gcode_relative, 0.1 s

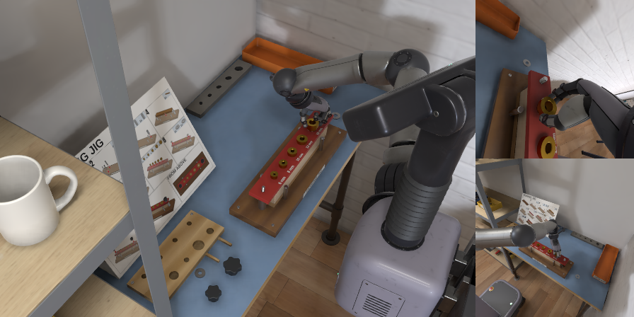R 367 -475 115, 0 0 -100, -70 -71 0, 30, tips 13 18 104, 20 61 106, 6 59 105, -8 35 49. Base. Camera 65 543 1113, 31 -59 -74, -88 -47 0

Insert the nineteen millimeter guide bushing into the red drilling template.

G91 G1 X0.0 Y0.0 Z0.0 A0.0 B0.0 C0.0 S14.9
